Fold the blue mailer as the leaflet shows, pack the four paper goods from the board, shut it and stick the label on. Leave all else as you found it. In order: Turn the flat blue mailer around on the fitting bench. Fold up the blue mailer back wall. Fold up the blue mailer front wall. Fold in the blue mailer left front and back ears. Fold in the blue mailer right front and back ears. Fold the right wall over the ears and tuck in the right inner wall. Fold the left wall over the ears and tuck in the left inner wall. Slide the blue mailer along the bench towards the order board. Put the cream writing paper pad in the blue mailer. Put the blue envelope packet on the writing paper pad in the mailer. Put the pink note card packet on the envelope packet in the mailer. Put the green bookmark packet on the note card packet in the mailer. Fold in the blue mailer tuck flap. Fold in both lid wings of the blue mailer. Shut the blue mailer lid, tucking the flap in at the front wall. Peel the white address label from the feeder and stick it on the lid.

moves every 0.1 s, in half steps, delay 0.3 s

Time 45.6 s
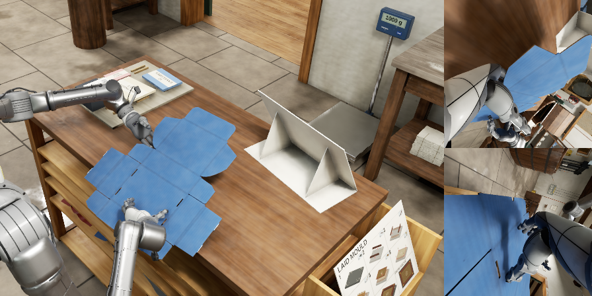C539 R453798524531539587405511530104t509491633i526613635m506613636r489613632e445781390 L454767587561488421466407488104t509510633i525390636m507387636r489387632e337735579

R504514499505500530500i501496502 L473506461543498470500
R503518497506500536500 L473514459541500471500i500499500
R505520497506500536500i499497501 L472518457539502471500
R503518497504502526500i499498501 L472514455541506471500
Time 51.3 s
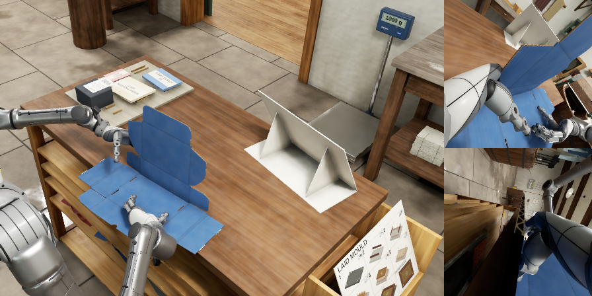C539 R454797525521539590405485529101t509493633i524608636m506613636r489613632e449778389 L437774567545528415419472448104t509510633i525388635m507387636r488387631e308747572

L527500531471486517500
Ri501504499 L522500524478490513500
L513500513488496509500
hold
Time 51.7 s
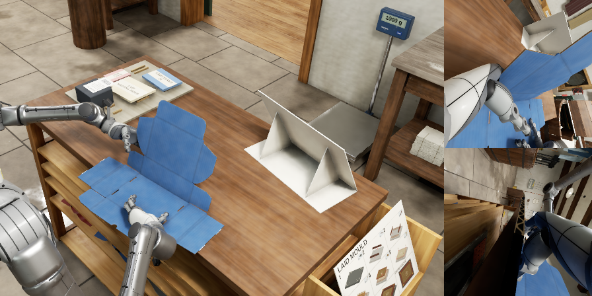C539 R454797525521539590405485529101t509493633i524608636m506613636r489613632e449778388 L444772575556511418433447448104t509510633i524387635m507387636r488387631e314745574

hold
hold
hold
hold
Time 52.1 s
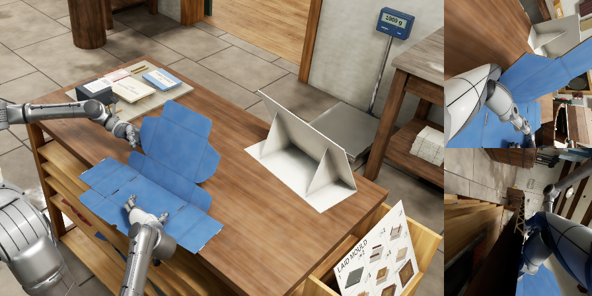C539 R454797525521539590405485529103t509493633i525612635m506613636r489613632e449778388 L446772577558508419437440450104t509510633i524387635m507387636r488387631e318744575

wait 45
L502498498e505520487
Le510548469
Le516568453
Le523572448
Le533568444
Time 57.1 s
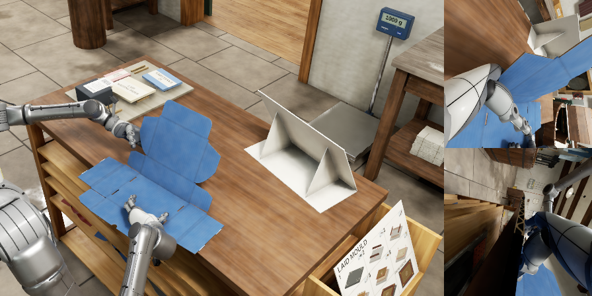C539 R454797525521539590405485529103t509493633i525612635m506613636r489613632e449778388 L446771577557508419437440450104t509510633i524387635m507387636r488387631e318745575

Le540564440
Le542556441
Le530536461
hold
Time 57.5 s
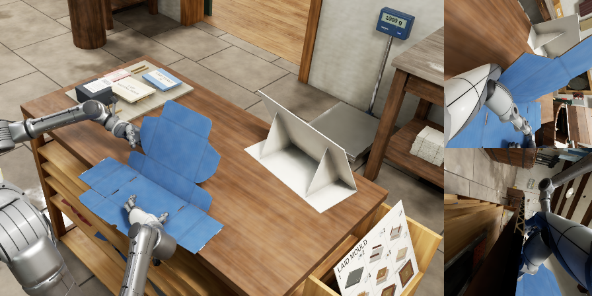C539 R454797525521539590405485529103t509493633i525612635m506613636r489613632e449778388 L446772577558508419438440450104t509510633i524387635m507387636r488387631e321759564

hold
hold
hold
hold
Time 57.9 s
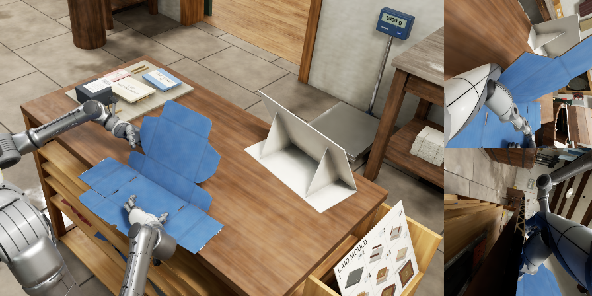C539 R454797524521539590405485529103t509493633i525612635m506613636r489613632e449778389 L446772577558508419438440450104t509510633i524387635m507387636r488387631e327766556

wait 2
R498492498 L480500519
R500470500495502513500e501500506 L457502538
R508458507480508519500e507500523 L429504557504500499500
R513462512462516521500t499497501e512500544 L411502561509502496500
R520470518450522523500t499496500e519500566 L409496545523506493500
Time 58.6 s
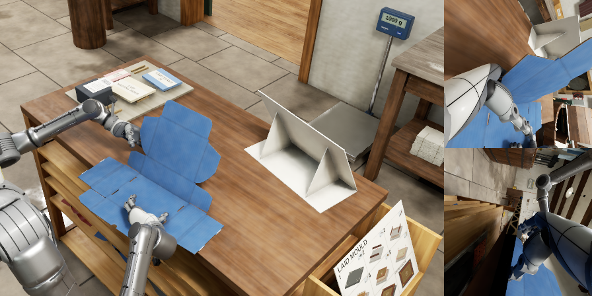C539 R454796524520541589406483529102t509494633i525612635m506613636r489613632e450778388 L444772580558508419438440450104t509510633i524387635m507387636r488387631e326766557

R523478522446524522500e526496582 L422492517537510490500
R527482521444524523500e536488590 L434490490551514489500
R529482520444524523500 L441488472560516485500
R529482520444524523500 L442484462564516484500
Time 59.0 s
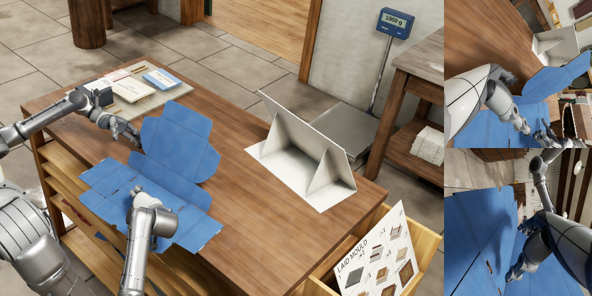C539 R458791527522566572413480545104t509491633i525612635m506613635r489613632e452778396 L427772590556515419434448445104t509510633i524387635m507387636r488387631e316764559

R529488520446522522500 L442484460564516484500
R542508515457518518500 L443486457562518482500
R554528513470512511500 L446490452562520482500
R544544505485506505500 L454494440559522481500
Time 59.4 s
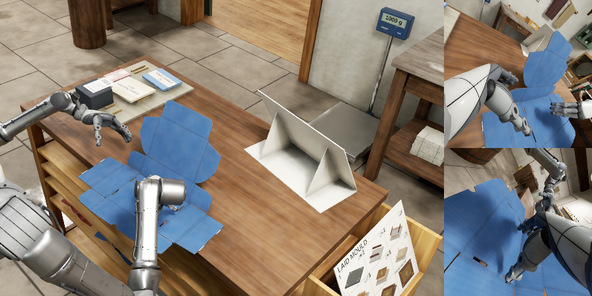C539 R464789530518592536425489565104t509490633i525612635m506613635r489613632e461774414 L415771585551544426425482437104t509510633i524387635m507387636r488387631e301765556

R525548501 L463498426559524479500
R509542496500500500500 L474504409556526477500
R503530495e486510503 L481510396554530478500e464522440
R503530495e485512499 L493516385552534476500
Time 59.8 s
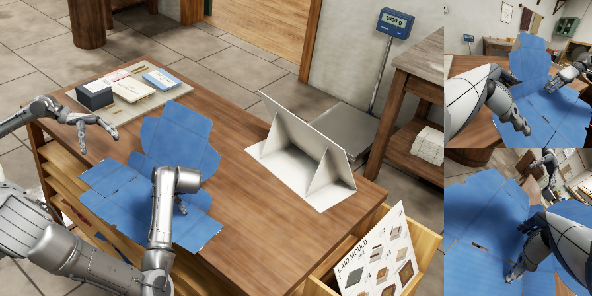C539 R472796532512598517430496572104t509490633i525612635m506613635r489613632e467768425 L404770576549567444416518448104t509510633i524387635m507387636r488387631e287766548

L505522376550536477500
R503530495 L515528372544534478500
Rt500502501 L521532372541530481500
Rm501499500 L532540376535522482500e510538426
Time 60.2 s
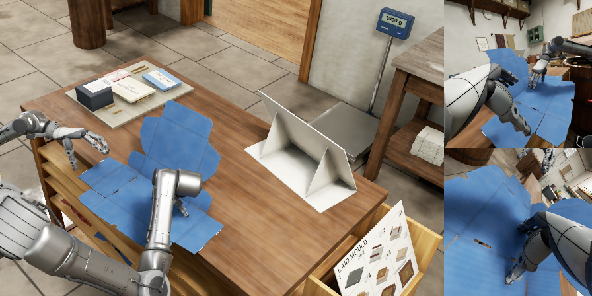C539 R473797532513598518430497571104t509489632i525612635m506613635r489613632e466768426 L400773555552577463415548480104t509510633i524387635m507387636r488387631e278770535

L544544382527512484500
R503530495 L553550386522506487500
Rt500503501m502499501 L557554397518502490500
L555552441511500494500
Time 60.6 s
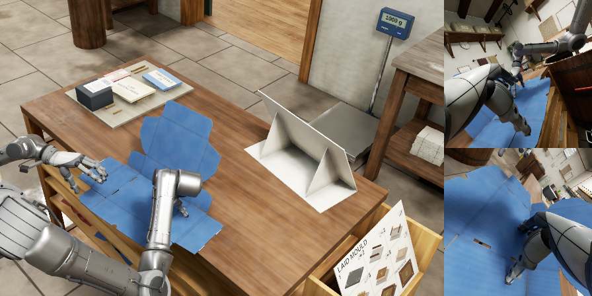C539 R473797532513598518430497571104t509489633i525613635m506613635r489613632e466768426 L405780530557578476422561512104t509510633i524387635m507387636r488387631e277776522

L544542486505500497500e535518480
L524526509
hold
hold
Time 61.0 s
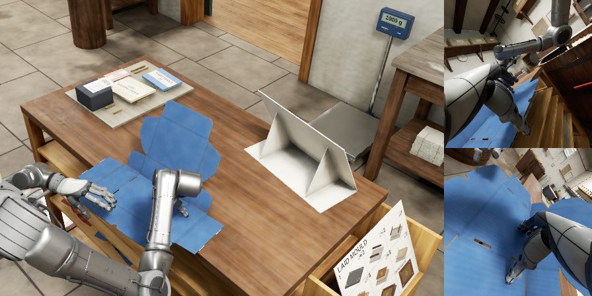C539 R473797532513598518430497571104t509490633i525613635m506614635r489613632e466768426 L416791513562577483426564520104t509510633i524387635m507387636r488387631e284784505

Rm501498501
hold
hold
L502502502
L505502503
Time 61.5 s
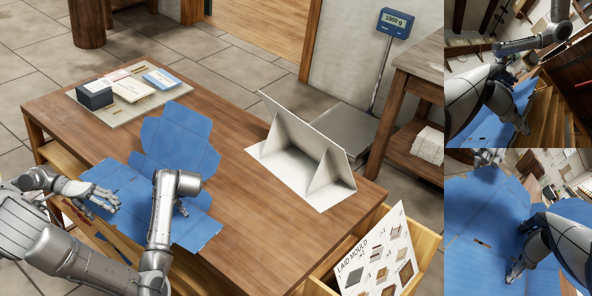C539 R473797532513598518430496571104t509489633i525613635m506613635r489613632e466769426 L417793515562577484426564520104t509510633i524387635m507387636r488387631e287785505

hold
Rt500503501m502497501
Ri500499500
hold
L507496505
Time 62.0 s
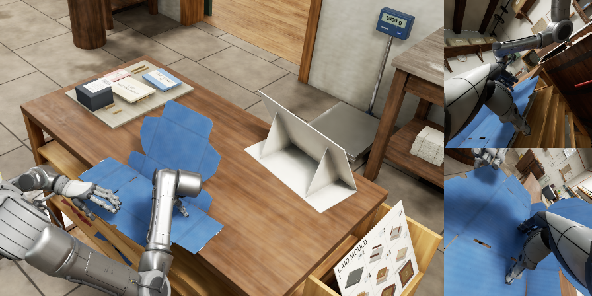C539 R473797532513598518430496571104t509489633i525613635m506613635r489613632e466769426 L418793515562577484426564520104t509510633i524387635m507387636r488387631e287785505

L517490513
Rt501504501i500498501 L523482520500502500500
L523478522500506500500
Rm502497501 L516476519500510500500t501493502i501503501m500504500r500504500
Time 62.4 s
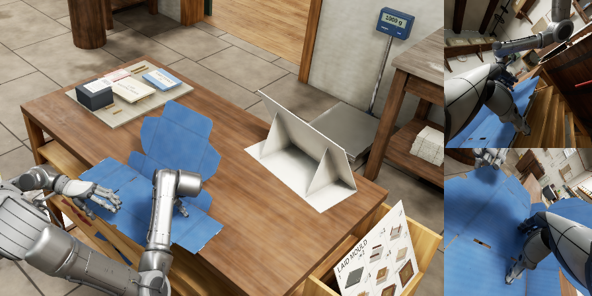C539 R473797532513598518430496571104t509489633i525613634m506613635r489613632e466769426 L418793516562577484426564520104t509510633i524387635m507387636r488387631e288785506

Ri501498501 L511478514502514500500t501490503i500503501m500502500
Ri502498501 L506480509502516498500t501479505i500508502m500504500r500504500
Rt501506502i503498501m504497501 L506482507502518498500t501464506i499516503m500509500r500503500
Ri504498501 L506482509502518500500t501463505i499515502m500509500r500504500
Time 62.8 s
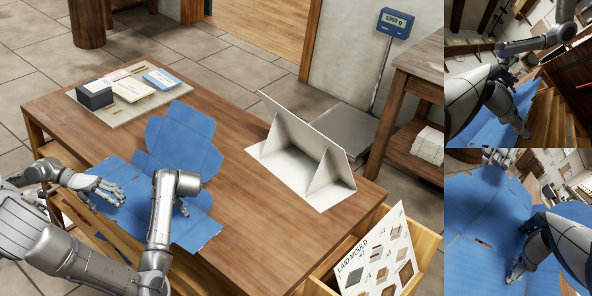C539 R473797532514597518431497572104t509488632i523612635m505613635r489613632e466769426 L421789519561577480426564522104t508516631i525389635m507389636r488390631e291785512

Rt501507502 L508486510504516501500t501459499i499518501m500511500r500504500
Ri504499501 L508488508502516502500t500477498i500508500m500506500r500504500
Rt501507502i505499501m504497501 L508488508502514502500t499477495i500510499m500507500r500504500
L508488510502514502500t498513498i501498497m500509500r500515500
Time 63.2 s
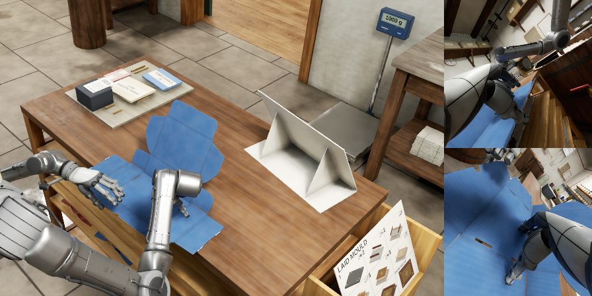C539 R473797532514597518431496573104t509488633i523612635m505613635r489613632e466769426 L421785520558577474429564530070t512488637i524406638m507398636r489394631e292782524

Rt501508502 L508488508503514503500t497521498i501493498m500504500r500510500
L506488511503512503500t498512498i501502498m500511499r500516500
Rm504496501 L505492515503512503500t499508498i501503499m500505499r500507500
Rt501508502i505499500 L505494515503512503500t498512499i500497500m500497500r500497500
